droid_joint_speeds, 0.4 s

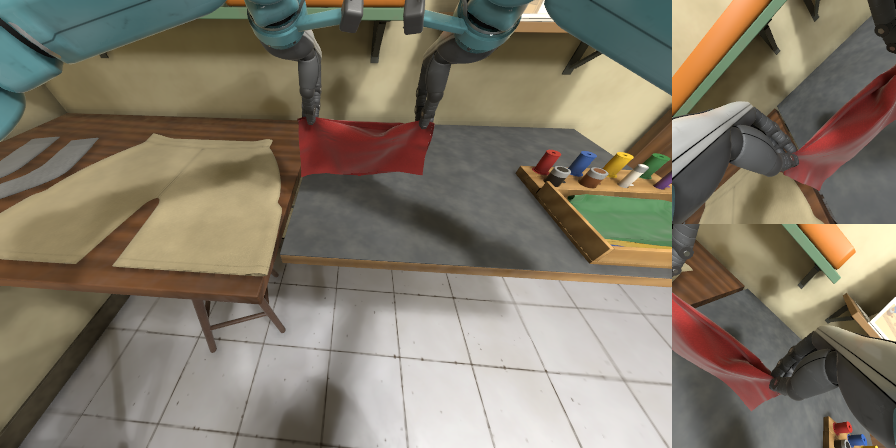R joints 126 27 -75 88 67 -91 58, 672 -115 194, 7 0 -100, 100 -1 7, 0, tips 16 40 124, 21 53 125, 4 52 124. L joints 133 22 -86 84 73 -84 62, 673 80 195, 7 0 -100, -100 1 -7, 0, tips 16 -40 124, 21 -54 125, 5 -53 124. Torso joints 84. Base. Head 4 46. Camera 260 7 352, 69 5 -72, 7 -100 0

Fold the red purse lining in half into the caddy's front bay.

[0.00, 0.00, 0.00, 0.00, 0.00, 0.00, 0.00, 1.00, 0.000, 0.000, 0.000, 0.000, 0.000, 0.000, 0.000, 0.000, 0.000, 0.00, 0.00, 0.00, 0.01, 0.00, 0.00, 0.00, 1.00, 0.000, 0.000, 0.000, 0.000, 0.000, 0.000, 0.000, 0.000, 0.000, 0.000, 0.003, -0.108, 0.000, 0.00, 0.00]
